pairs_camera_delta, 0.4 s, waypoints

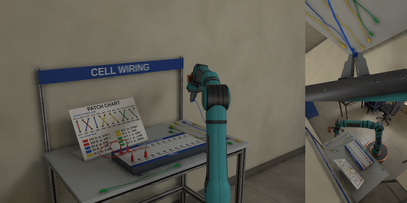R 269 -17 1947, -15 79 60, -96 2 -27, 11. Camera 694, -2 -97 -24

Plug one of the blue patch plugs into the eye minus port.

position x=+30 y=-77 z=-64 rotation rx=-11.0 ry=+31.1 rz=+8.9 grip=-11
